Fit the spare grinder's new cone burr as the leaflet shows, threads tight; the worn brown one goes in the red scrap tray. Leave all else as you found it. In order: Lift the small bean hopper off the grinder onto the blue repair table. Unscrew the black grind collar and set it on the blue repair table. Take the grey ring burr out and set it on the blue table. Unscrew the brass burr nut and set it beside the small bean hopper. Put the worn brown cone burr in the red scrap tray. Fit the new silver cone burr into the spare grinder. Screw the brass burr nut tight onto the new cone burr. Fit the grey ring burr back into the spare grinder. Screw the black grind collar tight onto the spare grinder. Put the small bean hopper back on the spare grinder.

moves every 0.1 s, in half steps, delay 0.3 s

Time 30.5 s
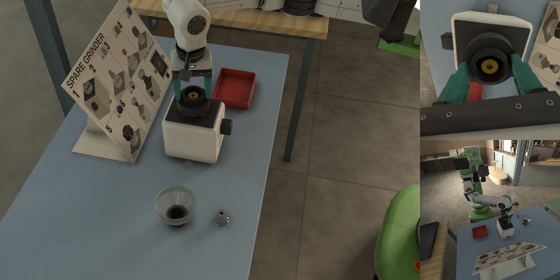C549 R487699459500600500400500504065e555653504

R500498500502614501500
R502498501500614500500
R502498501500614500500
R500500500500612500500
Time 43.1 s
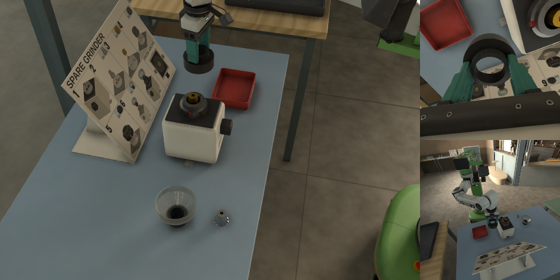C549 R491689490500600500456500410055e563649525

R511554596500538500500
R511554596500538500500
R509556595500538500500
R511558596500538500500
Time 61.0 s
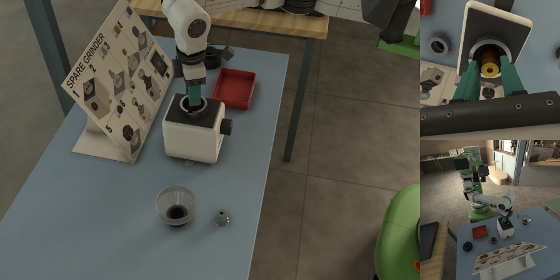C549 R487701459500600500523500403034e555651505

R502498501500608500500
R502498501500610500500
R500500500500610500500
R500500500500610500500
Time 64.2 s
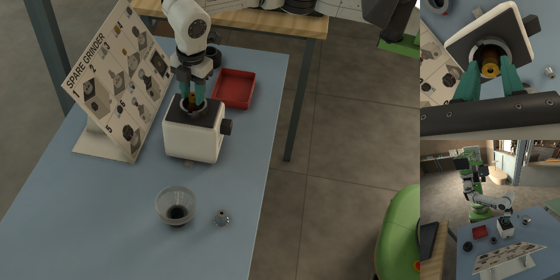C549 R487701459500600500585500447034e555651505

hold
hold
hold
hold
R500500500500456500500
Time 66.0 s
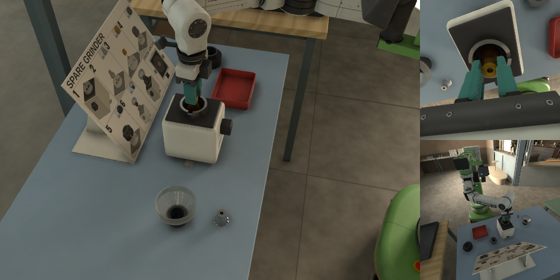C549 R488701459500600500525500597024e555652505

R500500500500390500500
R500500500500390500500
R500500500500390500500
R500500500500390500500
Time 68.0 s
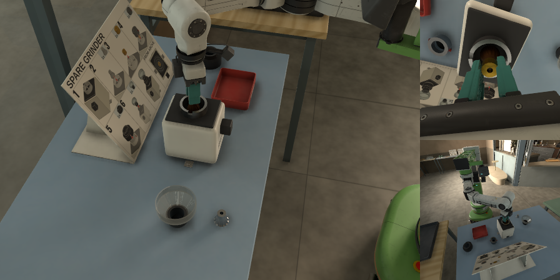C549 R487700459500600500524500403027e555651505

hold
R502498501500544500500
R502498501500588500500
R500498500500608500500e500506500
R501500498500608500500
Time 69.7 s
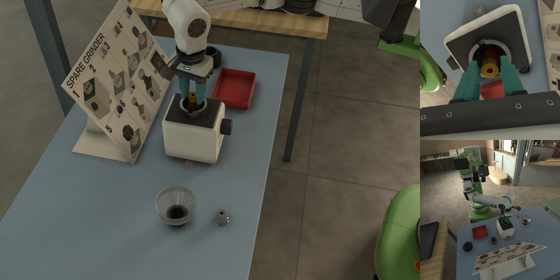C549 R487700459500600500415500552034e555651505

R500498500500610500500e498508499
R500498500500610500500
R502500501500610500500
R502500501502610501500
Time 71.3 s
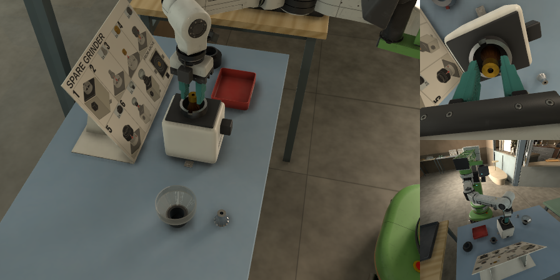C549 R487700459499600500588501452034e555652505

hold
hold
hold
hold
hold
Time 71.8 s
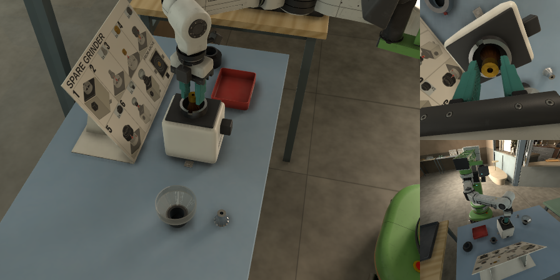C549 R487700459499600500585501448031e555652505

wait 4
R499500502
hold
hold
R499500502500456500500
R499500502500412500500
R499500502500392500500
R499500502500390500500
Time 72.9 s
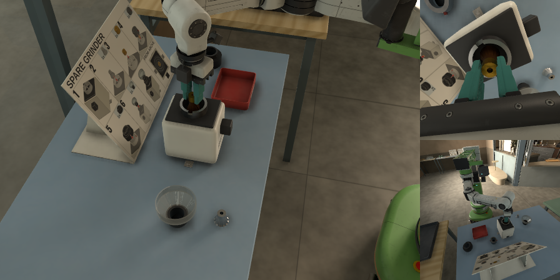C549 R487700458500600500585500448024e555652505

R499500502500390500500
R499500502500390500500
R499500502500390500500
R498500504500388500500
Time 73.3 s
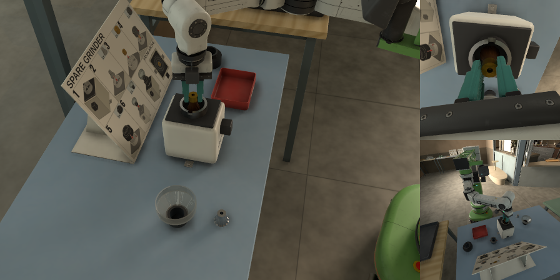C549 R487700458500600500599500514024e555651505

R498500504500388500500
R497500501500390500500
R497500501502390501500
R497500501502390501500
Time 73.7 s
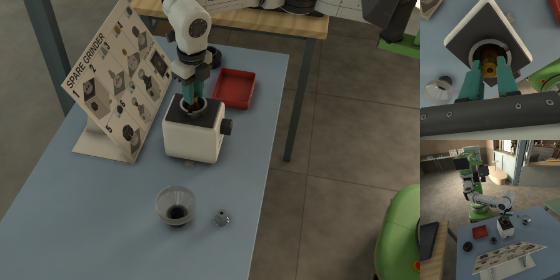C549 R488700458500600500561500580024e555651505

R497500501500388500500
R497500501500388500500
R497500501500390500500
R497500501499390502500
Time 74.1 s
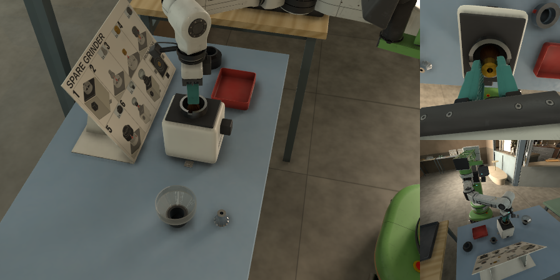C549 R488700459500600500487500599024e555651505

R497500501499390502500
R497500501500388500500e499508497
R497500501500388500500
R498500499499390502500
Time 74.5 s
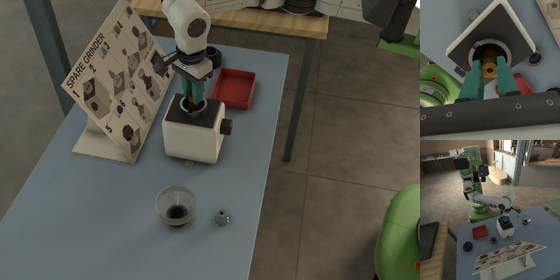C549 R488700459500600500421500561024e555651505

R498500499499390502500
R498500499500388500500
R500500500500390500500
R500500500500390500500
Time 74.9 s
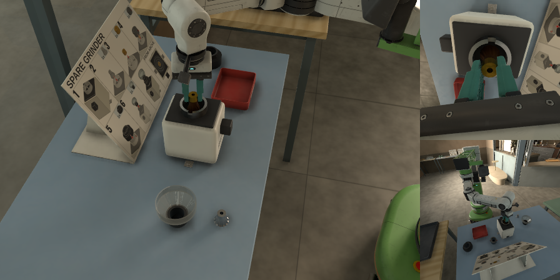C549 R487700459500600500401500487024e555652505

R500500500500390500500
R500500500500390500500
R500500500500390500500
R500500500500398500510
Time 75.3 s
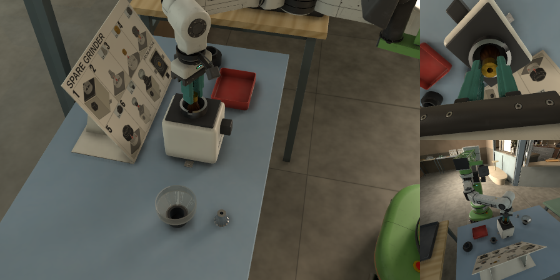C549 R487700459500600500432500427024e555651505

R499500502500434500500
R499500502500472500500
hold
hold
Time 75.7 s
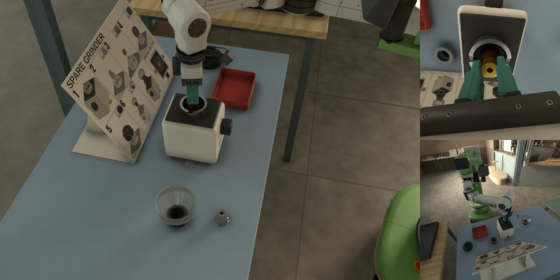C549 R487700459500600500512500401024e555651505

hold
R501498498500544500500
R501498498500588500500
R500498500500608500500
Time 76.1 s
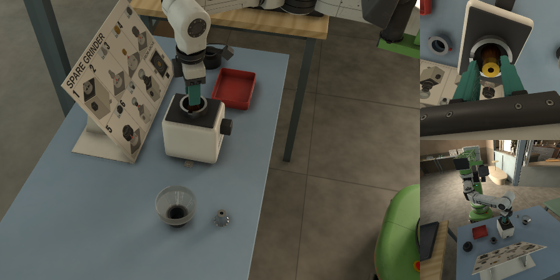C549 R487700459500600500524500403034e555651505

R502500501500610500500
R502500501500610500500
R500500500500610500500
R500498500500610500500
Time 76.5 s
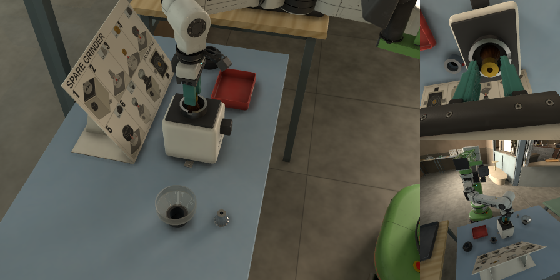C549 R487700459500600500466500406034e555651505

R500498500500610500500e502506501
R500498500499610502500
R500500500500610500500
R500498500500610500500
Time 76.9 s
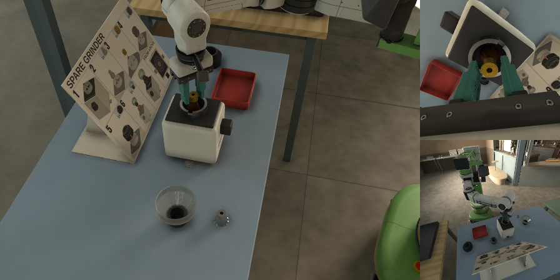C549 R487700459500600500409500458034e555651504

R500500500500608500500
R502500501500608500500
R502500501500610500500
R500500500500610500500
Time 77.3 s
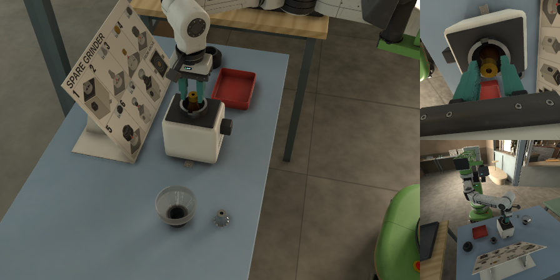C549 R487700459500600500406500535034e555651504

R500498500500610500500
R501498498500610500500
R501498498500610500500
R500500500500610500500
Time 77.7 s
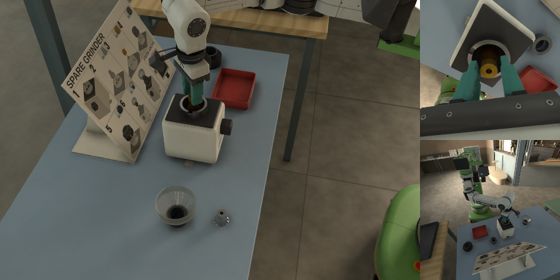C549 R487700459500600500458500591034e555651505

R500500500500610500500e498506499
R500500500500610500500
R500500500500608500500
R502498501500608500500
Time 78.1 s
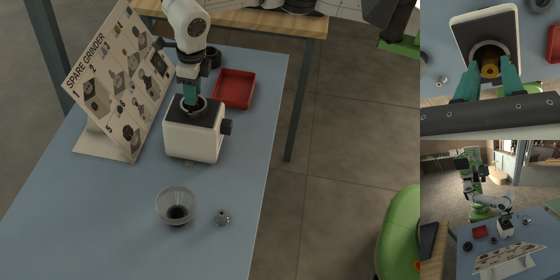C549 R487700459500600500525500597034e555651505

R502498501500610500500
R500498500501610498500
R501500498501610498500
R501500498500610500500
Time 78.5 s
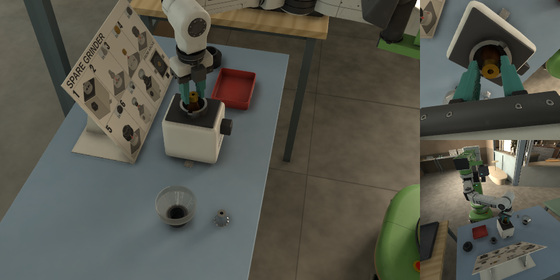C549 R487700459500600500591501542034e555652505

R502500501500602500500
R499498502500566500500
R500498500
hold
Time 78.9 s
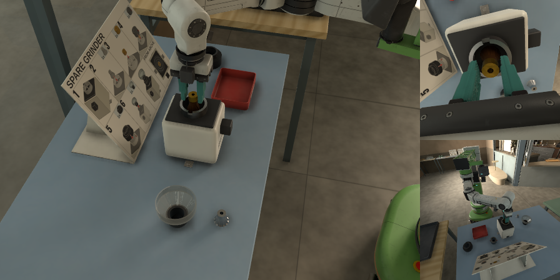C549 R487700459500600500597500475034e555651505

R502500501500500500479
hold
R500500500
hold
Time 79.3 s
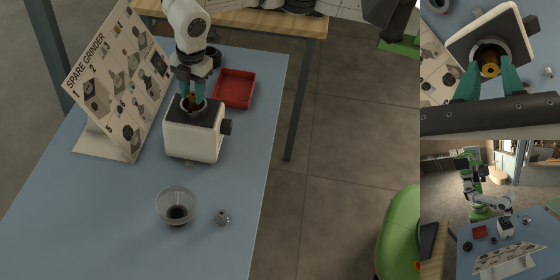C549 R487700459500600500585500448034e555651505

hold
hold
hold
hold
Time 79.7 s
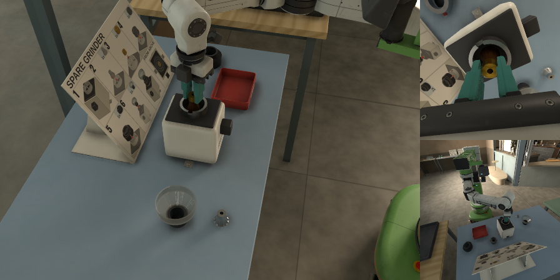C549 R487700459500600500585500448024e555651505

R497498501500456500500
R497498501500412500500
R497498501500392500500
R497498501500390500500
R498498499499390502500
R500498500499390502500
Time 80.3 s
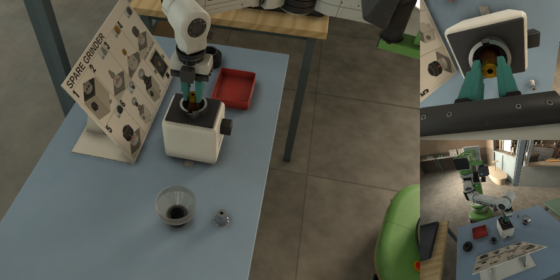C549 R487700459500600500599500484024e555651505

R500498500500388500500
R500498500500388500500
R500498500500390500500
R500498500500392500500
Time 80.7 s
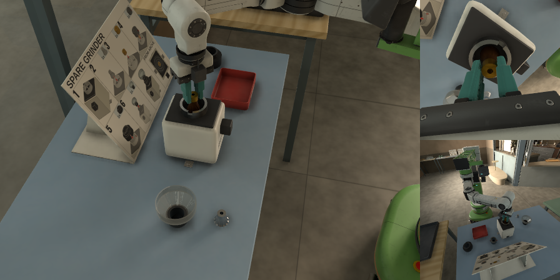C549 R487700459500600500581500558024e555651505

R500498500500390500500
R499498502500390500500e500506500
R499498502500390500500
R499498502500390500500
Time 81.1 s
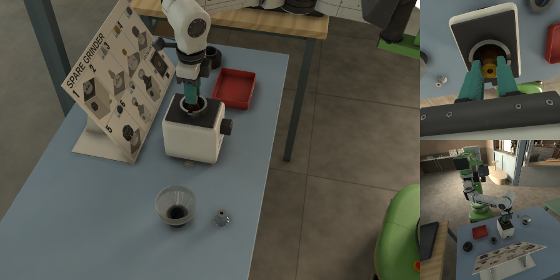C549 R487700459500600500516500599024e555651505

R499498502500390500500
R499498502500392500500
R499498502500392500500
R499498502500390500500
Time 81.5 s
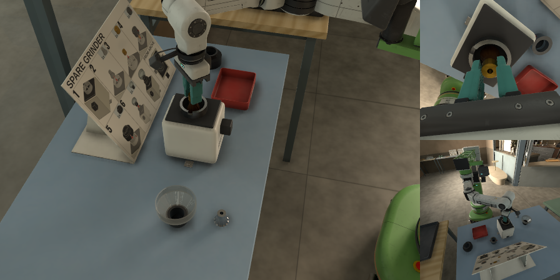C549 R487700459500600500441500581024e555652505

R499498502500390500500
R499498502500390500500
R499498502500390500500
R499498502500390500500
